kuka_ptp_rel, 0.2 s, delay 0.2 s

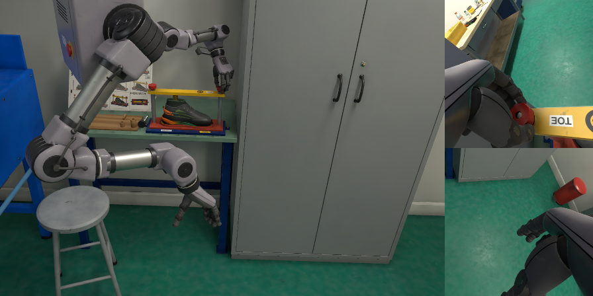R joints -50 6 130 0 -59 0, 143 -299 883, -28 -9 -96, 96 6 -29, 96, tips 15 -12 123, 26 105 124, 5 106 125, -16 106 122, -40 102 103. L joints 55 17 33 46 -97 -101, 598 348 992, 0 -1 -100, -2 100 -1, 28, tips 17 -25 124, 22 -68 125, 5 -69 125, -12 -43 56, -28 -40 51. Torso joints 599. Base. Camera -267 -1127 1691, 44 74 -51, 87 -50 4

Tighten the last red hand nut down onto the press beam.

R: PTP_REL {A1 -0.24, A2 0.11, A3 0.04, A4 0.00, A5 0.14, A6 0.10}
L: PTP_REL {A1 -4.07, A2 0.51, A3 7.63, A4 1.55, A5 -0.62, A6 5.25}
L: GRIP(31.4)
L: SET_thumb({thumb_x -0.3, thumb_y 1.6, thumb_z 0.3})
L: SET_middle({middle_x 0.0, middle_y -1.2, middle_z 0.1})
